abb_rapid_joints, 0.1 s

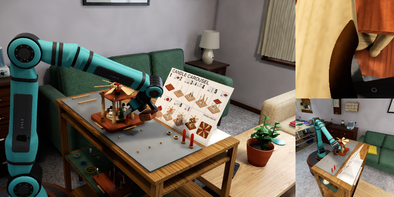R joints 24 2 111 29 95 42, 555 -104 92, -20 61 -76, 95 32 1, 13. Base. Camera -205 -1133 675, 61 70 -36, 77 -64 4
MoveAbsJ [24.1,2.1,111.4,28.7,95.2,42.5], vmax, fine, tool0;
g_MoveTo 12.7;
Set_base [0.0,0.0,0.0];

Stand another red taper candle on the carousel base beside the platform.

MoveAbsJ [24.1,2.1,111.6,28.7,95.1,42.4], vmax, fine, tool0;
g_MoveTo 27.7;
Set_base [0.1,0.1,0.0];
